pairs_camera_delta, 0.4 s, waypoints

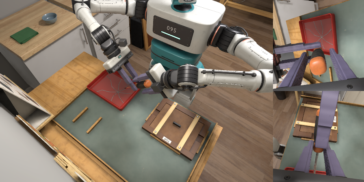R 1 -25 784, 55 75 36, -59 66 -46, 26. L 17 -24 760, -55 9 83, 59 75 31, 58. Base. Camera 798, -2 -59 -81

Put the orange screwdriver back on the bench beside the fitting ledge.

R: position x=+0 y=+0 z=+0 rotation rx=-0.1 ry=+0.1 rz=-0.1 grip=-26 | L: position x=+3 y=-1 z=-4 rotation rx=-0.1 ry=+0.0 rz=+0.0 | base forward=+0 left=+0 turn_left=+0.0
